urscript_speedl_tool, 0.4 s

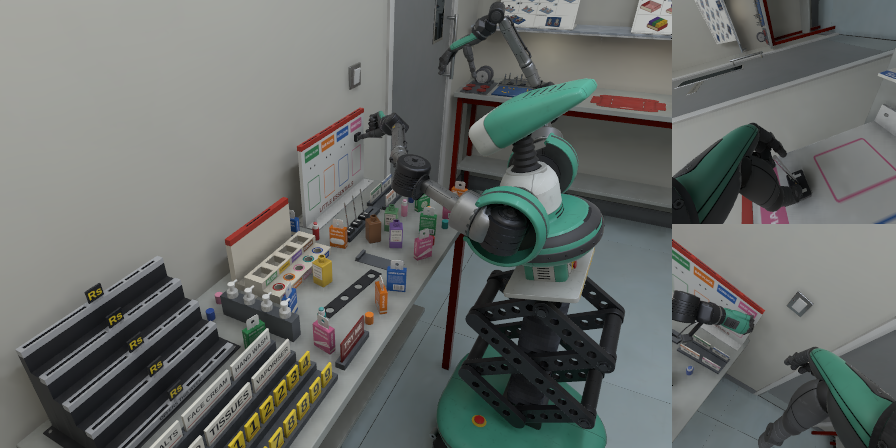R 403 436 1738, 0 100 0, -85 0 52, 96, tips 15 -12 123, 21 106 124, 4 106 125, -13 107 122, -28 104 102. L 87 645 1744, -78 42 47, -50 3 -86, 29, tips 17 -15 125, 15 -75 125, 6 -43 74, -10 -40 66, -21 -39 59. Base. Camera 1675, -2 51 86, 100 3 0

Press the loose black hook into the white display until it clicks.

speedl(in_tool([0.000, 0.000, 0.000, 0.00, 0.00, 0.00]), a=5) # right
rq_move(0) # right
set_thumb([0.000, 0.000, 0.000]) # right
set_index([0.000, 0.000, 0.000]) # right
set_middle([0.000, 0.000, 0.000]) # right
set_ring([0.000, 0.000, 0.000]) # right
set_little([0.000, 0.000, 0.000]) # right
speedl(in_tool([0.048, 0.016, -0.114, 0.09, -0.03, 0.03]), a=5) # left
rq_move(195) # left
set_thumb([0.004, 0.008, 0.001]) # left
set_index([0.001, -0.005, -0.001]) # left
set_middle([0.000, 0.001, 0.002]) # left
set_ring([0.000, 0.001, 0.003]) # left
set_little([-0.001, 0.000, 0.001]) # left
set_base([0.001, 0.000, 0.001])
